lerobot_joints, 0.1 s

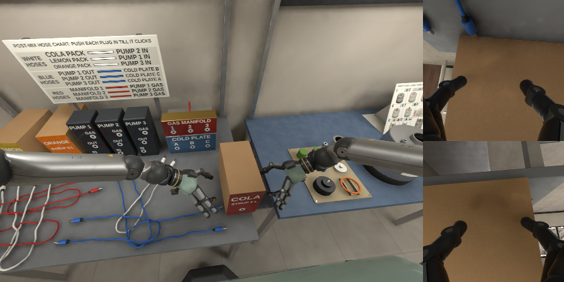R joints 77 72 -114 95 -31 40 -60, 445 -280 104, 0 79 -62, -100 1 1, 75, tips 0 -47 145, 23 102 129, 0 46 146, -23 102 129. L joints 80 35 -120 104 -10 8 -28, 449 -50 108, -2 -79 -62, 100 -2 -1, 74, tips 0 47 145, 23 -102 129, 0 -45 146, -23 -102 129. Torso joints 816. Base. Camera 133 -12 741, 66 -8 -75, -13 -99 0
{"right_j1.pos": 76.8, "right_j2.pos": 71.7, "right_j3.pos": -113.6, "right_j4.pos": 95.1, "right_j5.pos": -31.2, "right_j6.pos": 40.1, "right_j7.pos": -60.2, "right_grip.pos": 60, "right_thumb_x.pos": 0.0, "right_thumb_y.pos": -46.9, "right_thumb_z.pos": 145.0, "right_index_x.pos": 23.0, "right_index_y.pos": 102.4, "right_index_z.pos": 128.9, "right_middle_x.pos": 0.0, "right_middle_y.pos": 45.9, "right_middle_z.pos": 146.5, "right_ring_x.pos": -23.0, "right_ring_y.pos": 102.4, "right_ring_z.pos": 128.9, "left_j1.pos": 79.7, "left_j2.pos": 35.1, "left_j3.pos": -120.1, "left_j4.pos": 104.5, "left_j5.pos": -10.3, "left_j6.pos": 8.0, "left_j7.pos": -28.3, "left_grip.pos": 59, "left_thumb_x.pos": 0.0, "left_thumb_y.pos": 46.8, "left_thumb_z.pos": 145.0, "left_index_x.pos": 23.0, "left_index_y.pos": -102.4, "left_index_z.pos": 129.3, "left_middle_x.pos": 0.0, "left_middle_y.pos": -45.1, "left_middle_z.pos": 146.5, "left_ring_x.pos": -23.0, "left_ring_y.pos": -102.2, "left_ring_z.pos": 129.0, "t1.pos": 816.0, "forward.pos": 0.0, "left.pos": 0.0, "turn_left.pos": 0.0}

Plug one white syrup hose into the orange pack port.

{"right_j1.pos": 77.3, "right_j2.pos": 72.8, "right_j3.pos": -113.5, "right_j4.pos": 95.3, "right_j5.pos": -31.9, "right_j6.pos": 40.5, "right_j7.pos": -60.3, "right_grip.pos": 59, "right_thumb_x.pos": 0.0, "right_thumb_y.pos": -47.0, "right_thumb_z.pos": 144.9, "right_index_x.pos": 23.0, "right_index_y.pos": 102.7, "right_index_z.pos": 128.7, "right_middle_x.pos": 0.0, "right_middle_y.pos": 45.5, "right_middle_z.pos": 146.2, "right_ring_x.pos": -23.0, "right_ring_y.pos": 102.7, "right_ring_z.pos": 128.7, "left_j1.pos": 80.5, "left_j2.pos": 36.7, "left_j3.pos": -120.0, "left_j4.pos": 105.7, "left_j5.pos": -10.8, "left_j6.pos": 8.0, "left_j7.pos": -28.1, "left_grip.pos": 57, "left_thumb_x.pos": 0.0, "left_thumb_y.pos": 46.8, "left_thumb_z.pos": 144.0, "left_index_x.pos": 23.0, "left_index_y.pos": -103.0, "left_index_z.pos": 129.3, "left_middle_x.pos": 0.0, "left_middle_y.pos": -40.1, "left_middle_z.pos": 142.5, "left_ring_x.pos": -23.0, "left_ring_y.pos": -102.3, "left_ring_z.pos": 128.9, "t1.pos": 816.1, "forward.pos": -0.1, "left.pos": 0.0, "turn_left.pos": 0.0}
